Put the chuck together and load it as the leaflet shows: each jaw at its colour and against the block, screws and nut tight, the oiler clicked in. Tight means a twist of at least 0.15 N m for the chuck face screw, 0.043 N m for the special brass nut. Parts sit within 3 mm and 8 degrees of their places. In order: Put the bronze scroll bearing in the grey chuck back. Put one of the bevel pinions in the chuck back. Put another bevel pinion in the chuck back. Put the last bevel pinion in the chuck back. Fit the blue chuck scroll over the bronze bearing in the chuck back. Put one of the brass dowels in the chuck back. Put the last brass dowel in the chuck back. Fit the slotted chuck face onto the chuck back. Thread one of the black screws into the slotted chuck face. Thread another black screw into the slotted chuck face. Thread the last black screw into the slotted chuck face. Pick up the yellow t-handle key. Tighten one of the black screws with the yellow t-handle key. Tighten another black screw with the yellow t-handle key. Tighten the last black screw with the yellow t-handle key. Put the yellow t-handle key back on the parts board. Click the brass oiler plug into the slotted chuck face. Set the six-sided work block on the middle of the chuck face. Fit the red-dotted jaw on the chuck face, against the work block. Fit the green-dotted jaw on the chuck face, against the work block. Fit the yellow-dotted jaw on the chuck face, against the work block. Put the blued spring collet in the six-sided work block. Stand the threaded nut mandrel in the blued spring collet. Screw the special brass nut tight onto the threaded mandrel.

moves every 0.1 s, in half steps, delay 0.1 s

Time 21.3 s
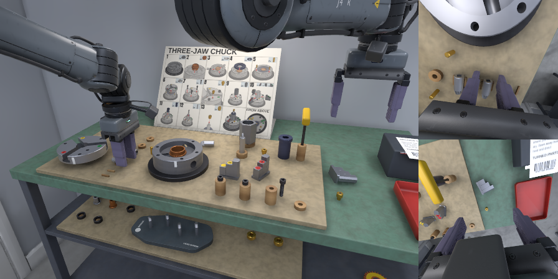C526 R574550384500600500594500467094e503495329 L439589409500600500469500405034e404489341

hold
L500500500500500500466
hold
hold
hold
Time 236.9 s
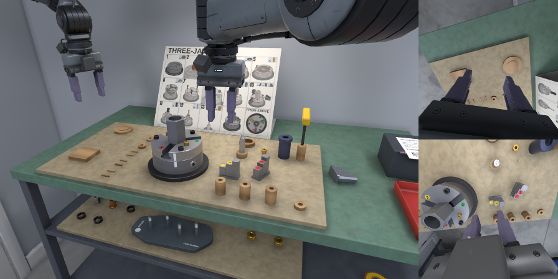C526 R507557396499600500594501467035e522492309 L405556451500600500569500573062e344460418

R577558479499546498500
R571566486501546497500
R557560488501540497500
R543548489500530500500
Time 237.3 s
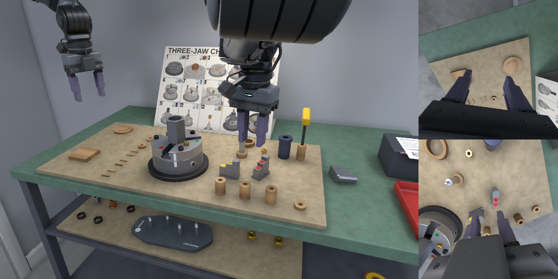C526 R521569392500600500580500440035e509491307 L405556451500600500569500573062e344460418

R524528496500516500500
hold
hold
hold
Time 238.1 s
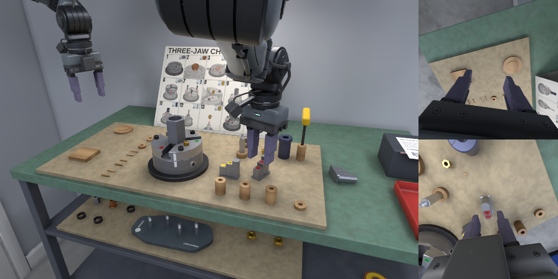C526 R525580391500600500572500431035e500491312 L405556451500600500569500573062e344460418

R500528500
R498522501
R500512500
hold
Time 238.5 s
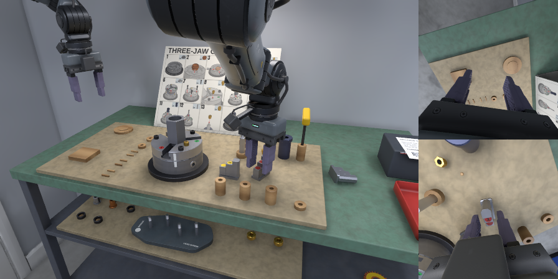C526 R525585391500600500573500431035e498492315 L405556451500600500569500573062e344460418

hold
R500500500500500500466
hold
hold
hold
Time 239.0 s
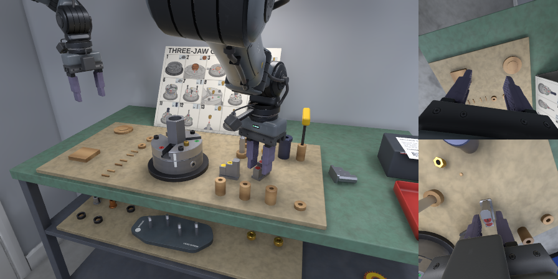C526 R525585391500600500573500431017e498492315 L405556451500600500569500573062e344460418

hold
hold
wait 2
R497480499
R495460498
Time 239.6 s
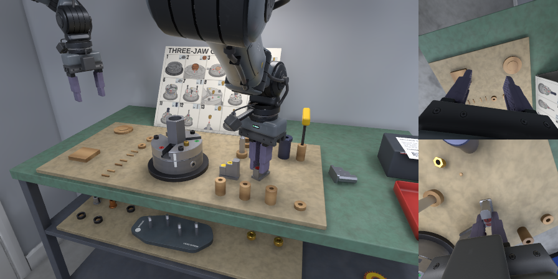C526 R525583391500600500572500431016e499492314 L404556451500600500569500573062e344460418

R487448488499494498500
R472440476499490498500
R455436463500486500500
R441438457501482502500
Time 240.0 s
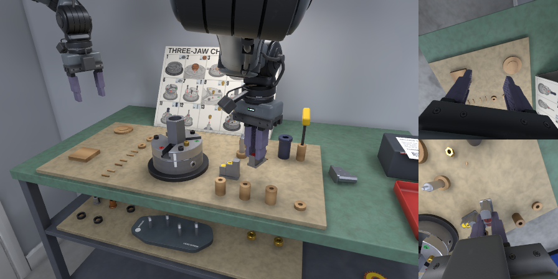C526 R519570386501600500577500436016e506489302 L405556451500600500569500573062e344460418

R427454456500482500500
R417472457500482500500
R408486467501482502500
R401496477501482502500
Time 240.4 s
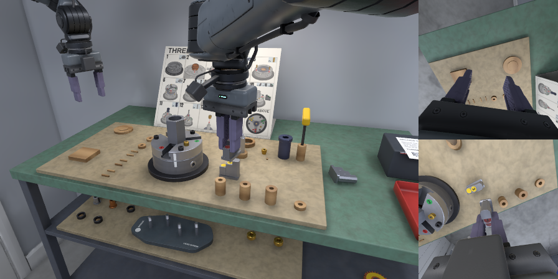C526 R501563377500600501585500448016e522486295 L405556451500600500569500573062e344460418

R398502493498482501500
R401506509498482501500
R404516523500482500500
R406526527500482500500
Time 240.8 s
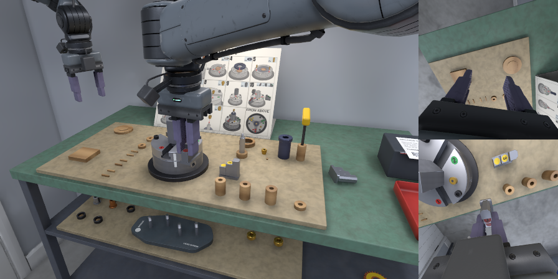C526 R479565377501600500592499460016e528492310 L405556451500600500569500573062e344460418

R423528527501486502500
R443524524501488502500
R471514514
R492504507
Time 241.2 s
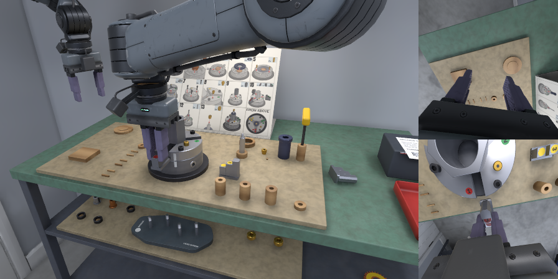C526 R466571382500600500595500468016e518494317 L404556451500600500569500573062e344460418

hold
hold
R502498506
R503498509500498500500
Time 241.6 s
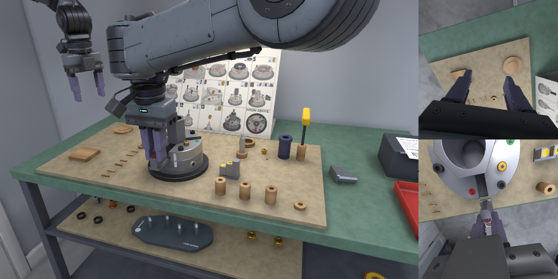C526 R466571382500600500595500468016e518494317 L405556451500600500569500573062e344460418

R503498509
R503498508
R503500508
R503500508
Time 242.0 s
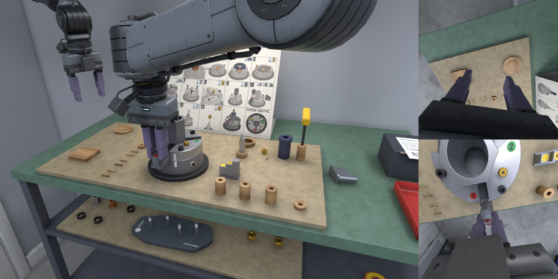C526 R467571384500600500595500469016e518494318 L405556451500600500569500573062e344460418

R501498504
hold
hold
hold
R505498515
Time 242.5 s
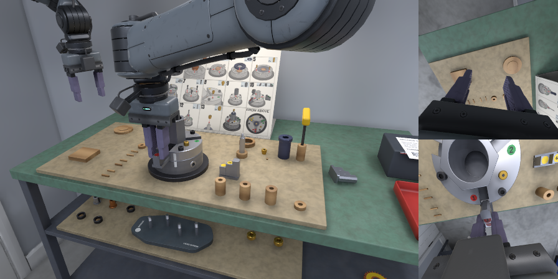C526 R467571384500600500595500469016e517495318 L405556451500600500569500573062e344460418

R511498530
R511498537
R510498535
R509498526
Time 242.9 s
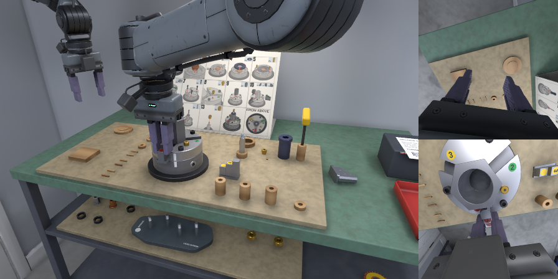C526 R469571391500600500595500469016e515495321 L405556451500600500569500573062e344460418

R507498519
R503498509
hold
hold
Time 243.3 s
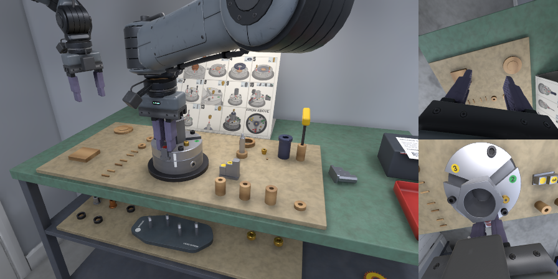C526 R470571393500600500595500469016e514495322 L405556451500600500569500573062e344460418

R501500502502500499510
R501500502502500499508
R501500502500500500500
hold
hold
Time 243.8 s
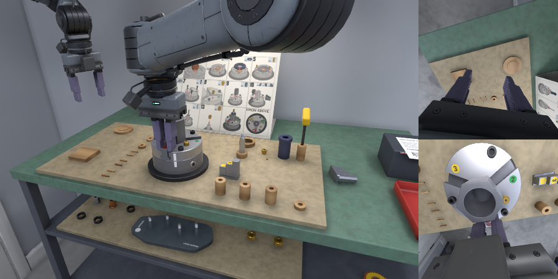C526 R470571394500600500595500469016e515495322 L405556451500600500569500573062e344460418

hold
hold
hold
R499484498
R500466500
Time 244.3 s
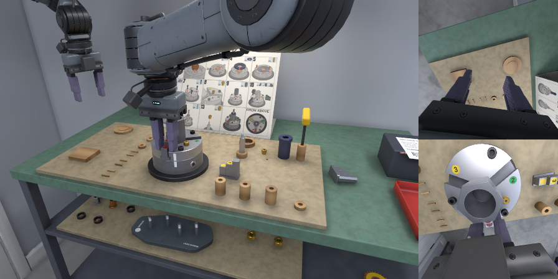C526 R470571394500600500595500469024e516495323 L405556451500600500569500573062e344460418

R503460501
R500460500
R500458500
R500460500
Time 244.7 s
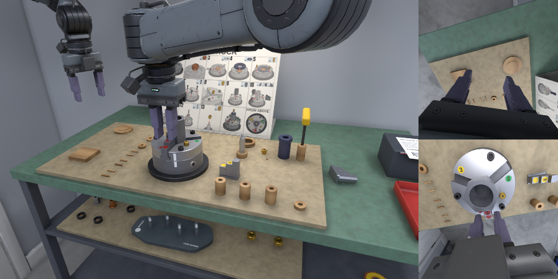C526 R470563394500600500595500469024e521496326 L405556451500600500569500573062e344460418

R500476500
R499492498
hold
hold
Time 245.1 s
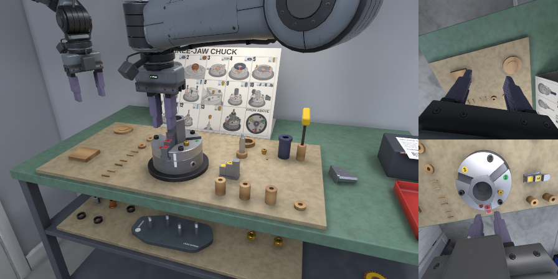C526 R470557394500600500595500469024e526496329 L405556451500600500569500573062e344460418

B500499500
B500490500
B500476500
B500462500
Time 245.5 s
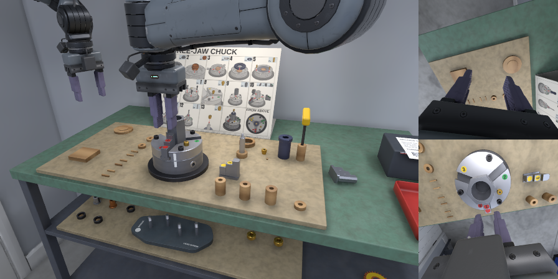C526 R472557393500600500595500469024e527496329 L406556451500600500569500573062e346460417

B500457499
B500463499
B500478500
hold
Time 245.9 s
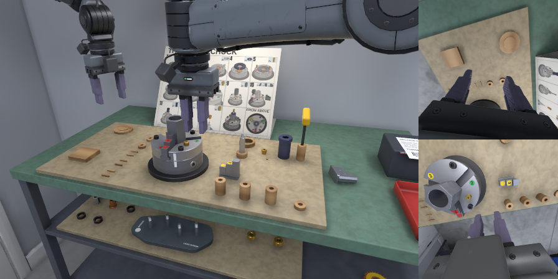C526 R489557387500600500595500469024e543496323 L424557445500600500569500572062e362460412

hold
hold
hold
hold
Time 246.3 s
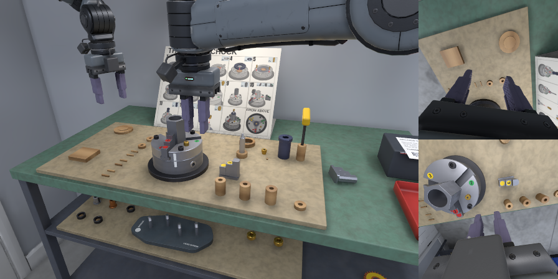C526 R489557387500600500595500469024e545496323 L423556445500600500569500573062e363460411

hold
R529508492496508501540
R560518483491518503540
R584526475487526507540
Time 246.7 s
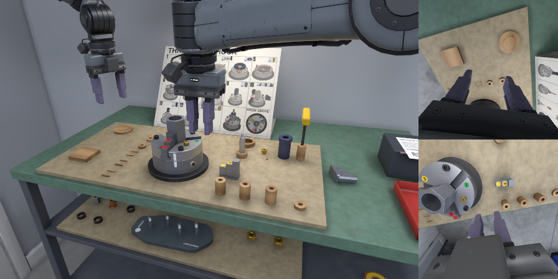C526 R495559385499600497593500463025e544495317 L423556445500600500569500573062e363460411

R594530473486530509540
R601530475486530507527
R605528478486530507500
R606528482488530508500
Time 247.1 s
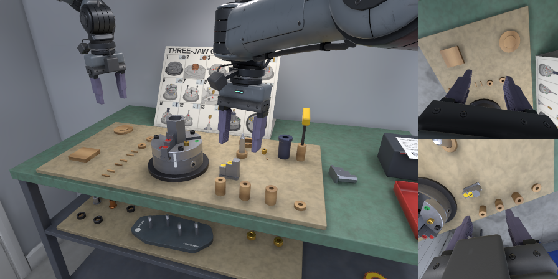C526 R517565380490599487582501442067e530492303 L423556445500600500569500573062e363460411

R604528482488530508500
R605526491487530511500
R606524501489530510500
R604522508489530510500
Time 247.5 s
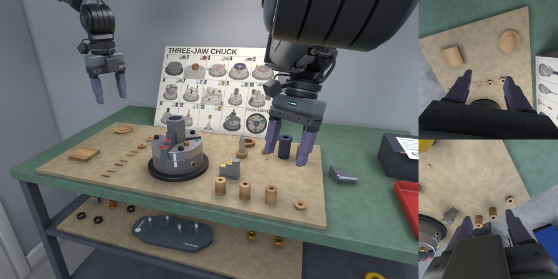C526 R538571377479596482568501427067e520492308 L423556445500600500569500573062e363460411

R602522513489532512500
R601522522491536516500
R598524527488544521500
R596526538488556527500
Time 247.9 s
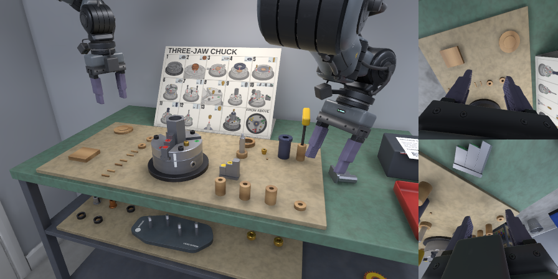C526 R563577381460590483542501409067e527496333 L423556445500600500569500573062e363460411

R590526545490564531500
R573524544494560532500
R556520540499552528500
R528510524499530515500
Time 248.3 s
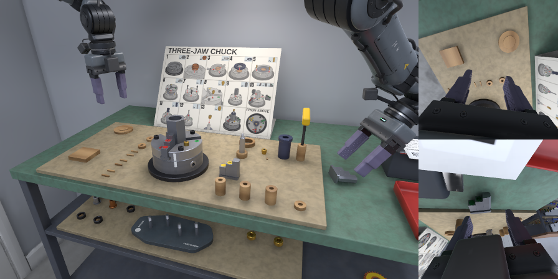C526 R578581390438578500502502400067e544492354 L424556445500600500569500573062e363460411

R507502508499510504500
hold
hold
R490512501
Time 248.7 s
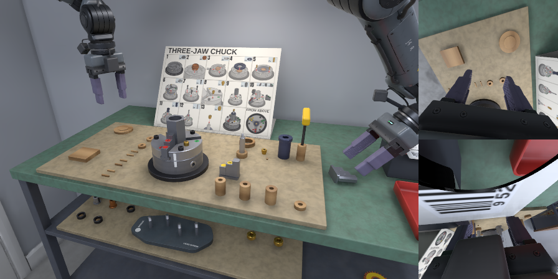C526 R581582392434575506493502400067e553488360 L423556445500600500569500573062e363460411

R478524504499500496500
R476528504
R479526501
R485520501
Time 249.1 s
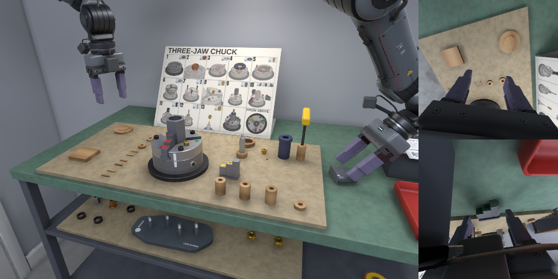C526 R576588393435576505493501400067e551488361 L423556445500600500569500573062e363460411

R485516501
R492508501
R498502501
hold
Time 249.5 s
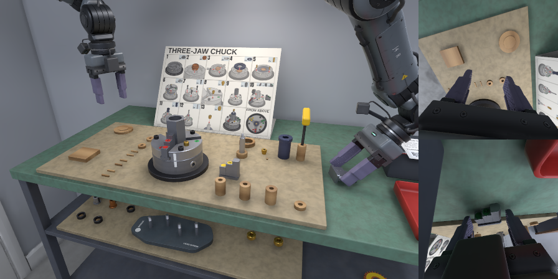C526 R574590393436576505493501400067e551488362 L423556445500600500569500573062e363460411

hold
R500500500500500500460
R500500500500500500460
R500500500500500500460
hold
R500500500500500500460
R500500500500500500460
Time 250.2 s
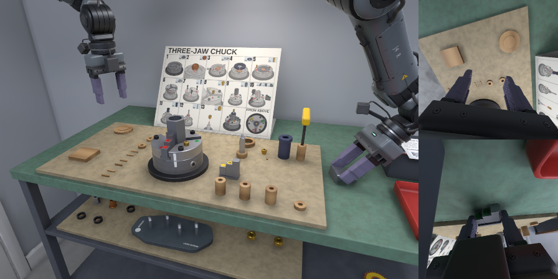C526 R574590393435576505493501400048e551488362 L423556445500600500569500573062e363460411

R500500500500500500490
R500500500500500500490
R500500500500500500490
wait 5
Re490506491
Re481510483
Re483510481
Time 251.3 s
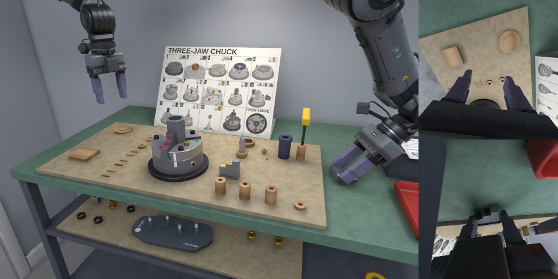C526 R574590393436576505493501400048e551489361 L423556445500600500569500573062e363460411

hold
Re493506486
hold
Re497506486
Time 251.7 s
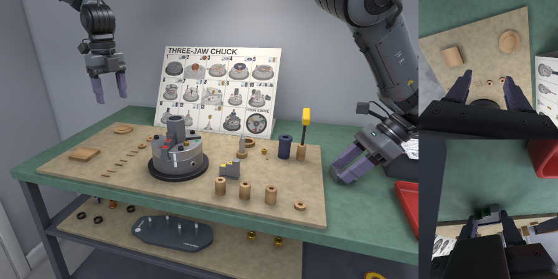C526 R574590393436576505493501400048e548490357 L423556445500600500569500573062e363460411

hold
R501500497e508504487
R500498500e510502486
R499482498501500497500e484504491
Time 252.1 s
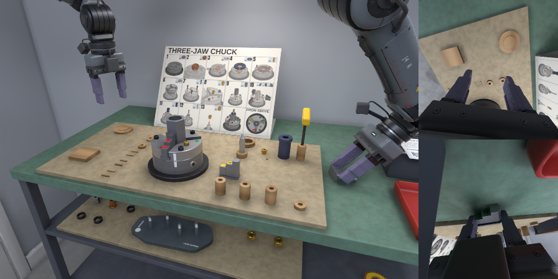C526 R574590393436576505493501400048e549491354 L423556445500600500569500573062e363460411

R496466495502496493500
R484468484498488477500
R474472473498480458500
R466478470502476451500
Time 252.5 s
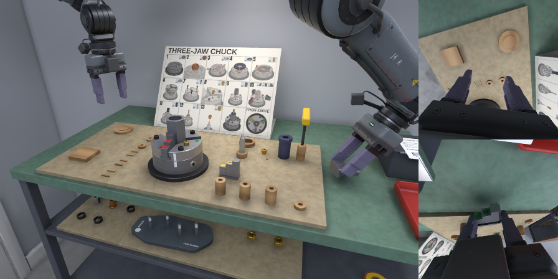C526 R572584390447585501499501400048e538493351 L424556445500600500569500573062e363460411

R468486475505476447500
R474488480505476447500
R473490482509476452500
R472496487513478457500
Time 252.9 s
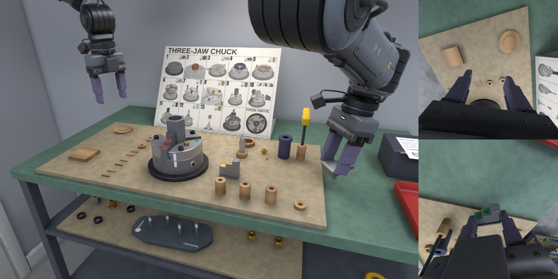C526 R564580385488599498521501402048e523494316 L423556445500600500569500573062e363460411

R473498490513480457500e588478376
R473500490513480457500e610474408
R473502488515478459500e609474447
R473504488517478458500e590482483
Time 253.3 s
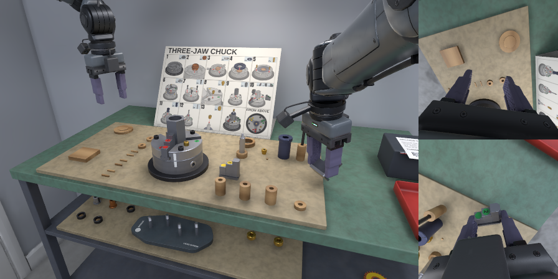C526 R557580383520598509537502407048e544489296 L423556445500600500569500573062e363460411

R472506487518478455500e562496512
R468510486526474448500e503508520
R463512485534470439500e452516519
R459510485534470441500
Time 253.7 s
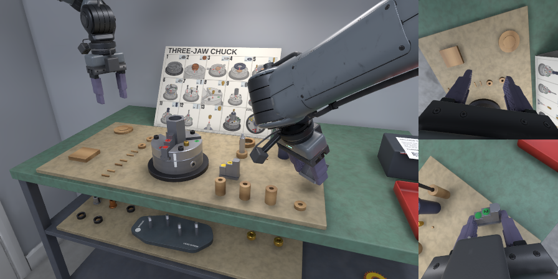C526 R550583379550580534555502416048e546490298 L423556445500600500569500573062e363460411

R463506492531474451500
R478502497521484469500
R490500501509494488500
hold
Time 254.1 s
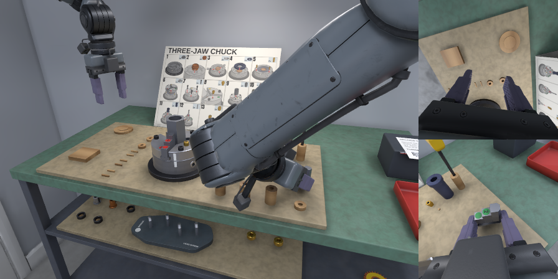C526 R544583378561559553566500425048e537492302 L423556445500600500569500573062e363460411

hold
R500510500
R499518498
R500514500
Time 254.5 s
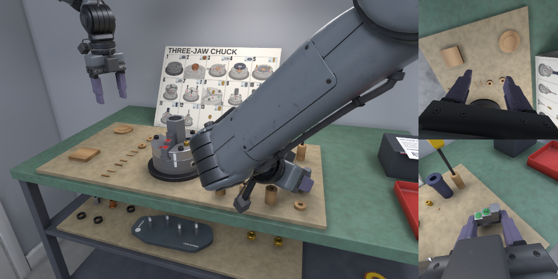C526 R544586378561559553566500424048e536492303 L423556445500600500569500573062e363460411

R500508500
R500504500
R500502500500500500511
hold
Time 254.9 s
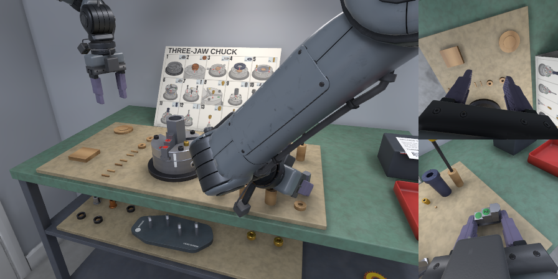C526 R544587378561559553565500424048e535493304 L423556445500600500569500573062e363460411

hold
hold
hold
hold
R500478500
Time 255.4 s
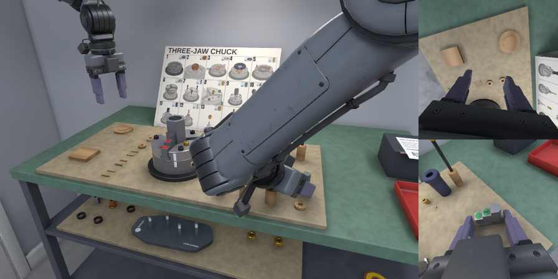C526 R544587378561559553565500424059e535493304 L423556445500600500569500573062e363460411

R500456500
R501450497
R500450500e509486465
R498448501499500503500e500482458
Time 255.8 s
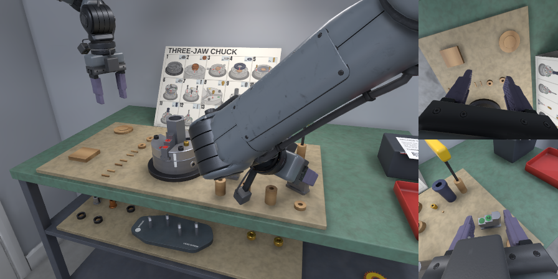C526 R544578378561559553566500425059e538491299 L423556445500600500569500573062e363460411

R500452500493500509475e506480456
R500466500475500530500
R496478501457500551500
R492482501447500561500e510484473
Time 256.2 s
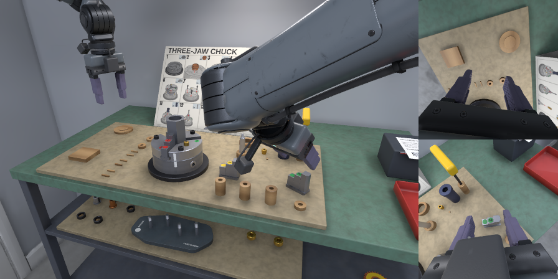C526 R544569378545580540565500424044e545486289 L423556445500600500569500573062e363460411

R487482498446500564500e462494482
R489484498447486555500e436504499
R497490497454464544500
R499502496466442529500
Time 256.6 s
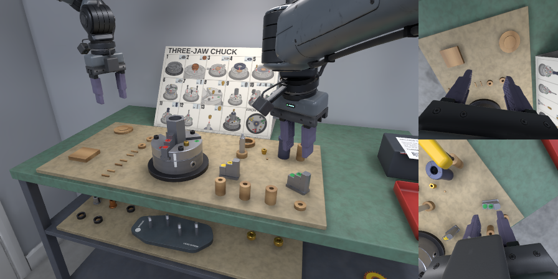C526 R542565378506600506575499434034e532486289 L424556445500600500569500573062e363460411

R497514499483420512500
R504520505496408501500
R505522507500404500500
R503522508500404500500
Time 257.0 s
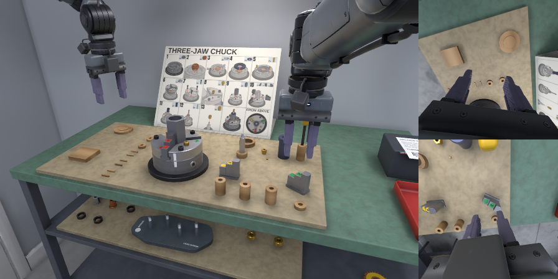C526 R542569378500600500600500494034e531488292 L424556445500600500569500573062e363460411

R503522508500406500500
R505518507501412502500
R504516505501422502500
R501512502500448500500
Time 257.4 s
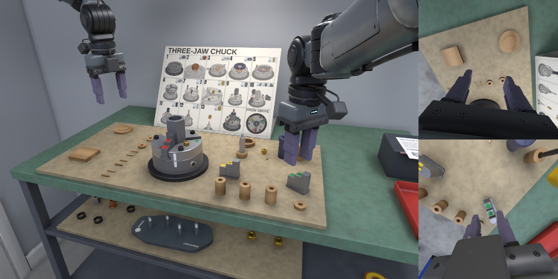C526 R543573380500600500585500552034e536489294 L423556445500600500569500573062e363460411

R500504500500478500500
hold
hold
R501504502
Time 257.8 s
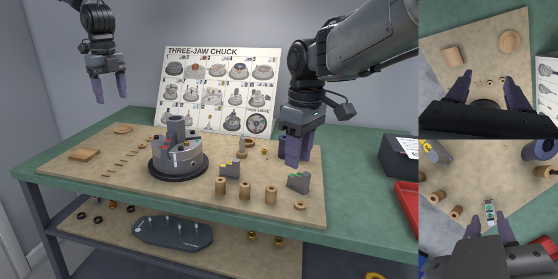C526 R543574380500600500575500566034e540489295 L423556445500600500569500573062e363460411

R503518501500504500500
R504532501
R504538501500502500500
R500536500
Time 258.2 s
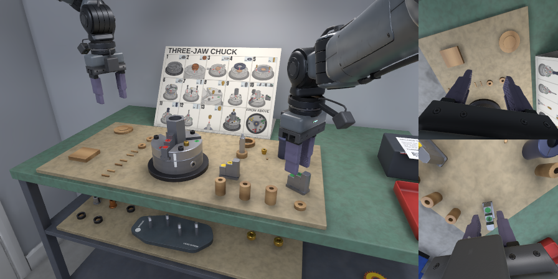C526 R544579380500600500576500565034e541490297 L423556445500600500569500573062e363460411

R498530501
R500522500
R502512499
hold
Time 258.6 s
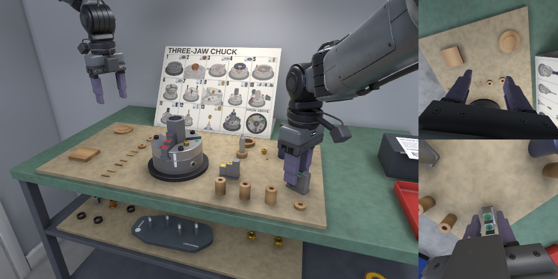C526 R544585380500600500576500564034e544491299 L423556445500600500569500573062e363460411

hold
R500500500500500500466
hold
hold
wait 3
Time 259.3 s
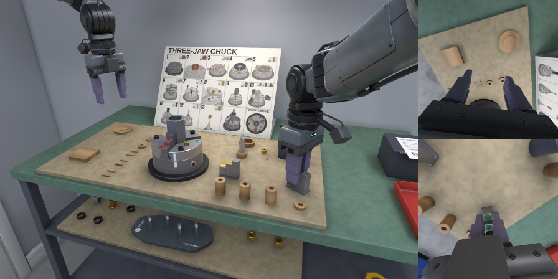C526 R544585380500600500576500564016e544491299 L423556445500600500569500573062e363460411

hold
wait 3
R498478501500504500500
R493458505500512500500
R474450517500536500500
